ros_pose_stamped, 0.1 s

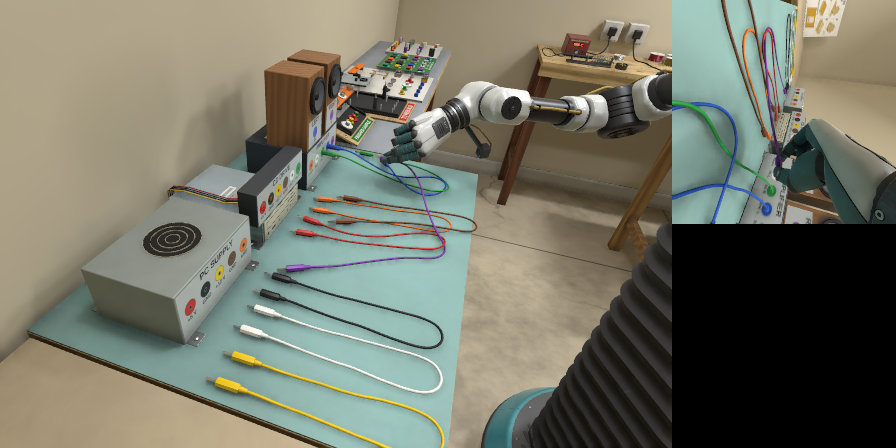R 546 -415 74, 76 -33 -56, 44 89 7, 1, tips 14 35 124, 16 57 126, 7 45 63, -10 43 57, -22 42 51. Base. Camera 776 351 464, -13 -80 -59, -99 12 6
pose: {position: {x: 0.5459, y: -0.4151, z: 0.0737}, orientation: {x: 0.219, y: 0.856, z: -0.075, w: 0.463}}
gripper: {position: 0.0007}
thumb: {thumb_x: 0.0141, thumb_y: 0.0353, thumb_z: 0.1244}
index: {index_x: 0.0159, index_y: 0.0569, index_z: 0.1256}
middle: {middle_x: 0.0065, middle_y: 0.0451, middle_z: 0.0634}
ring: {ring_x: -0.0099, ring_y: 0.0425, ring_z: 0.0567}
little: {little_x: -0.0216, little_y: 0.0418, little_z: 0.0514}
base: {forward: 0.0000, left: 0.0000, turn_left: 0.000}

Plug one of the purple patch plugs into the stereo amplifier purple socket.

pose: {position: {x: 0.5191, y: -0.4497, z: 0.0729}, orientation: {x: 0.213, y: 0.856, z: -0.075, w: 0.465}}
gripper: {position: 0.0000}
thumb: {thumb_x: 0.0156, thumb_y: 0.0428, thumb_z: 0.1223}
index: {index_x: 0.0173, index_y: 0.0486, index_z: 0.1228}
middle: {middle_x: 0.0064, middle_y: 0.0449, middle_z: 0.0628}
ring: {ring_x: -0.0100, ring_y: 0.0428, ring_z: 0.0560}
little: {little_x: -0.0215, little_y: 0.0414, little_z: 0.0508}
base: {forward: 0.0002, left: -0.0001, turn_left: 0.000}
